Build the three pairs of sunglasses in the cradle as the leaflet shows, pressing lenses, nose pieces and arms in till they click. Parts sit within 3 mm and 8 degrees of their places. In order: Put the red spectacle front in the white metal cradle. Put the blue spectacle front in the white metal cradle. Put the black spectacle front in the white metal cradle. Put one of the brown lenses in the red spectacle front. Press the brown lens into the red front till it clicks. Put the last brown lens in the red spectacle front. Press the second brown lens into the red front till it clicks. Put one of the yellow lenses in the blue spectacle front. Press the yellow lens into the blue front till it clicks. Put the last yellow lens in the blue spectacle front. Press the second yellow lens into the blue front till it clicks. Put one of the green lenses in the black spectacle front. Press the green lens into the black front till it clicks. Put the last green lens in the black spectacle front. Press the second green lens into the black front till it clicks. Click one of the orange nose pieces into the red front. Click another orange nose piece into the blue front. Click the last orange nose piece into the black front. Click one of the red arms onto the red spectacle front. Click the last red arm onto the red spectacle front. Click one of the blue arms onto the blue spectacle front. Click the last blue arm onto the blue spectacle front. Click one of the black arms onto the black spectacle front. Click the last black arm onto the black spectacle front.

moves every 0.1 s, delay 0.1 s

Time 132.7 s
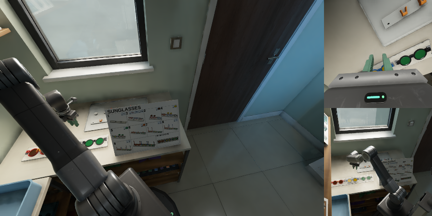C545 R361671384500600500595500469026e398548328 E454545

R537499528500546500500
R539500530500545500500
R538503530500543499500
R535506527500537499500
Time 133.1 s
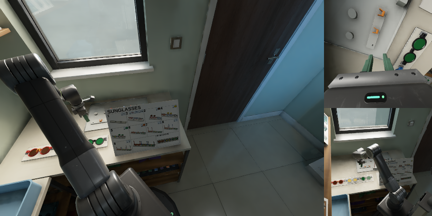C545 R377671397499600500553500415029e407548336 E454545

R526511519500522500500
R515514511
R506509504501501500500
R502503500
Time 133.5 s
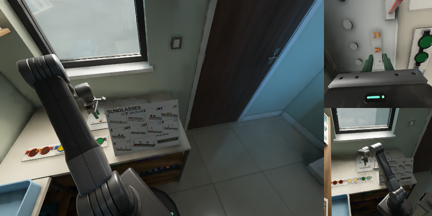C545 R388676406500600499520499402029e411552344 E454545

hold
hold
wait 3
R499499498
hold
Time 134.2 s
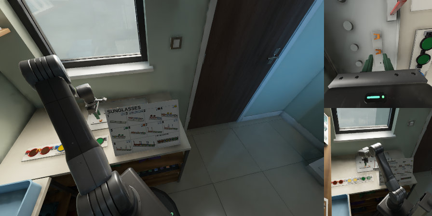C545 R389677406500600500520500402029e411553344 E454545

hold
hold
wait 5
R500512499
R501524499
